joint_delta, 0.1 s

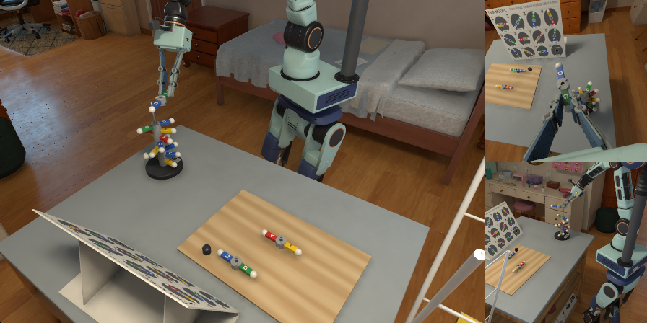R joints -9 15 -25 110 48 46 94, 565 1 1150, 43 35 -84, 64 -77 0, 15. Torso joints 433. Base. Camera 892 942 1641, -42 -66 -63, -84 55 -2

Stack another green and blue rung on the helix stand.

R523509492490500519479485 B500500500
